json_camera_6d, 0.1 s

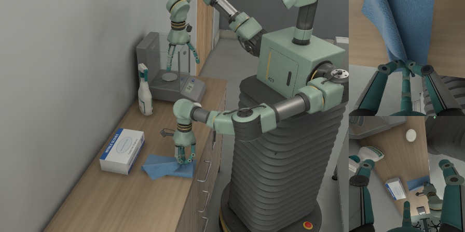R 20 -242 1507, 2 81 59, 47 51 -72, 142, tips 0 -82 147, 71 41 147, -71 41 147. L 40 185 1449, 0 89 46, -24 -44 86, 1, tips 0 4 148, 8 -7 148, -8 -7 148. Camera 1047, -2 -81 -59
{"right": {"position": [0.020, -0.242, 1.507], "rotation": [0.882, -0.293, 0.369, 0.471, 0.510, -0.720], "gripper": 0.142, "thumb": [0.000, -0.082, 0.147], "index": [0.071, 0.041, 0.147], "middle": [-0.071, 0.041, 0.147]}, "left": {"position": [0.040, 0.185, 1.449], "rotation": [-0.970, 0.112, -0.217, -0.244, -0.444, 0.862], "gripper": 0.001, "thumb": [0.000, 0.004, 0.148], "index": [0.008, -0.007, 0.148], "middle": [-0.008, -0.007, 0.148]}}

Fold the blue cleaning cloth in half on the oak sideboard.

{"right": {"position": [0.020, -0.242, 1.507], "rotation": [0.882, -0.292, 0.370, 0.471, 0.511, -0.719], "gripper": 0.142, "thumb": [0.000, -0.082, 0.147], "index": [0.071, 0.041, 0.147], "middle": [-0.071, 0.041, 0.147]}, "left": {"position": [0.049, 0.169, 1.467], "rotation": [-0.985, 0.029, -0.168, -0.169, -0.332, 0.928], "gripper": 0.047, "thumb": [0.000, -0.028, 0.123], "index": [-0.030, 0.017, 0.111], "middle": [0.027, 0.016, 0.112]}}
